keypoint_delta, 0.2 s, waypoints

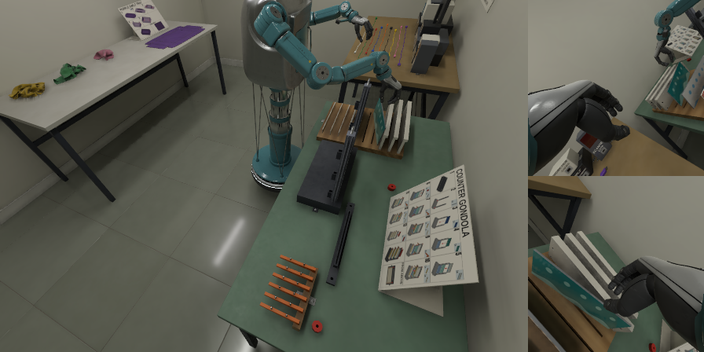R 574 666 1083, -5 100 1, 97 5 -23, 19, tips 15 30 124, 24 64 125, 6 63 125. L 576 547 1584, 30 87 -40, -52 50 70, 30, tips 15 -25 125, 23 -70 125, 6 -70 125. Base. Camera 1600, -4 74 67, 100 5 0

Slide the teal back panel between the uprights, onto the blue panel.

R509527518498500501507500499t500500500i500500500m500500501 L500500500498502503502498497t500501500i500500500m500500500 B500500500
